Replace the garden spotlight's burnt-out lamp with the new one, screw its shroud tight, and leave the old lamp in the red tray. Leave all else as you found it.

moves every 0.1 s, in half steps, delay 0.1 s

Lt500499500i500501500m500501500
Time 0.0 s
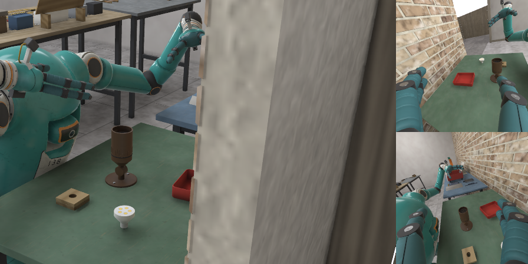C523 R433592535557524578578513439126t500425646i512574647m488574647e378647474 L505601648506523403405532502126t500575645i512426647m488426647e467651724

L493502490505502498500t500491500i500509500m500509500
L485508476512506497500t500488500i500512500m500512500
L473512457522508494500t500489500i500511500m500511500
L463514444529510493500t500492500i500511500m500511500
L458516438535512491500t500493500i500511500m500511500
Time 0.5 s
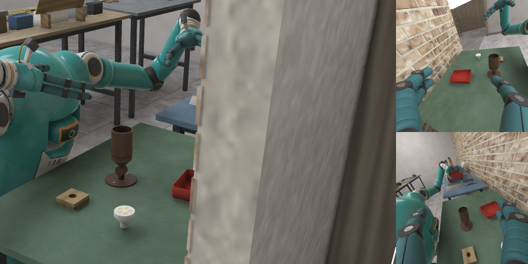C523 R433592535557524578578513439126t500425646i512574647m488574647e378647474 L500603640501537407407534512104t500562646i512440647m488440647e470643724

L458518436535514491500t500494500i500511500m500511500
L458518436535514491500t500494500i500510500m500510500
L458520436535514491500t500494500i500504500m500504500
L457520435535512491500t500493500i500504500m500504500
L457518435535512491500t500501500i500501500m500501500
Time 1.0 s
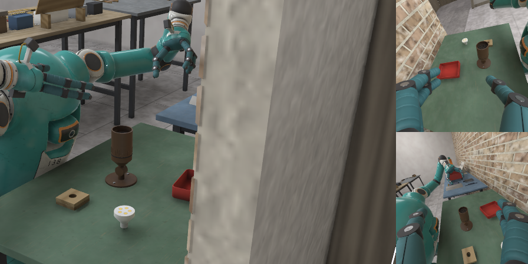C523 R433592535557525578578513439126t500425646i512574647m488574647e378647474 L489609622495565425412533535083t500552646i512452647m488452647e478622720

L459518434535514491500t500494500i500509499m500509499
L459518434535514491500t500498500i500501500m500501500
L457518433535512491500t500496500i500502500m500502500
L456518432535512491500t500498499i500497500m500497500
L456518432535514491500
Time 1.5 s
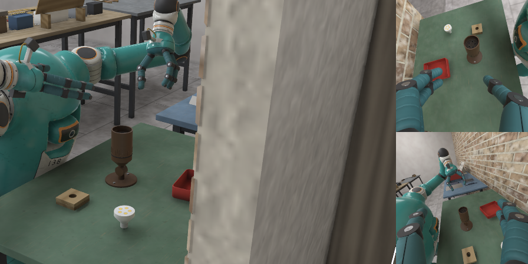C523 R433592535557525578578513439126t500425646i512574647m488574647e378647474 L477615605493587451420525555075t500548646i512456647m488456647e494609693

L457520433535514491500
L457522433533514490500
L457526435533514490500e497446387
L458530438535512491500e485434401
L462536442535512491500e475436404
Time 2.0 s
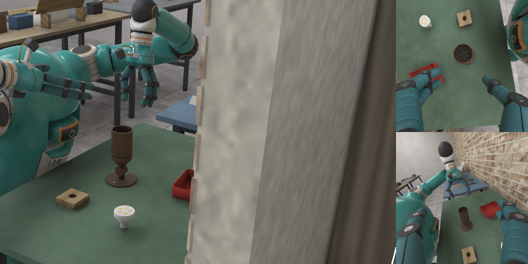C523 R433592535557525578578513439126t500425646i512574647m488574647e378647474 L466622588496598482430510570075t500547645i512454646m488454646e496595661

L469538451529512493500e477460418
L478534466522510494500e480472441
L488526482513504495500e485480465
hold
hold
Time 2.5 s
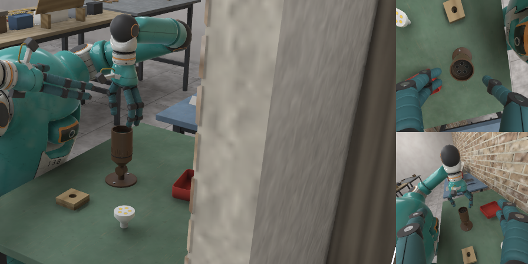C523 R433592535557524578578513439126t500425646i512574647m488574647e378647474 L461629580501600500435500576075t500547645i512454646m488454646e491587646

L499504502t500499500i500501500m500501500
L498520499t500495500i500505500m500505500
L499538497
L499550497t500495500i500505500m500505500
L498554499t500495500i500505500m500505500
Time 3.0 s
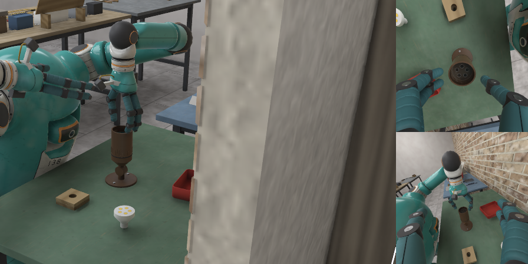C523 R433592535557524578578513439126t500425646i512574647m488574647e378647474 L461636580500600500435500576066t500542645i512459646m488459646e493591646

L498548499t500495500i500505500m500505500
L500540500t500495500i500505500m500505500
L500522500t500495500i500505500m500505500
L500508500499502502500t500495500i500505500m500505500
L500500500t500501500i500505500m500505500
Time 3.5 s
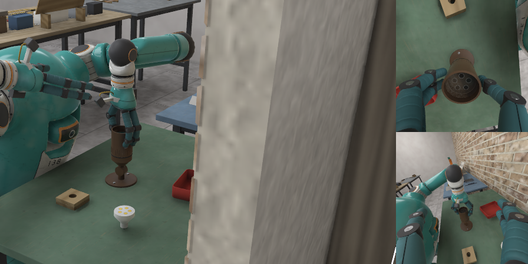C523 R433592535557524578578513439126t500425646i512574647m488574647e378647474 L460645580500600500435500576054t500536645i512465647m488465647e495596646

L500500500500500500500t500499500i500501500m500501500
L500500500t500489498i500507499m500507499
Lt500477495i500515497m500515497
Lt500470491i500522495m500522495
Lt500472491i500522494m500522494
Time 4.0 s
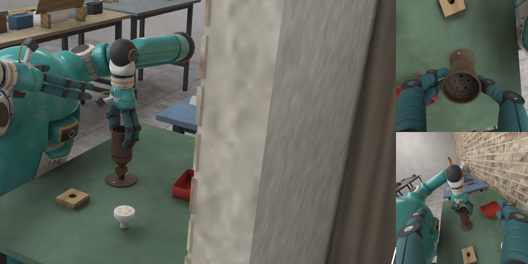C523 R433592535557524578578513439126t500425646i512574647m488574647e378647474 L460645580500600500435500576049t500534645i512467646m488467646e495596646

Lt500471490i500523494m500523494
Lm500523494
L500500500500498500500
L503500499500488500500
L503500499500478500500e497488503
L500498500500462500500
L500498500500448500500
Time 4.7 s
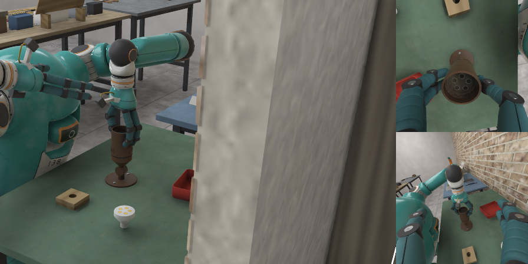C523 R433592535557524578578513439126t500425646i512574647m488574647e378647474 L460645580500600500424500565049t500534645i512467646m488467646e494594646

L500500500500434500500
L500500500500422500500
L500498500500406500500e493476506
L500498500500392500500
L500500500500386500500e489468506
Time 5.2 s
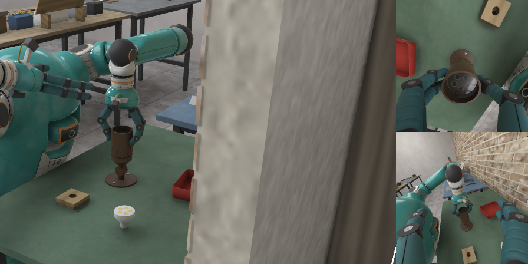C523 R433592535557524578578513439126t500425646i512574647m488574647e378647474 L460645580500600500400500494049t500534645i512467646m488467646e492589647

L500500500500386500500
L500500500500386500500e486466507
L500500500500388500500
L500500500500388500500
L500500500498386499500
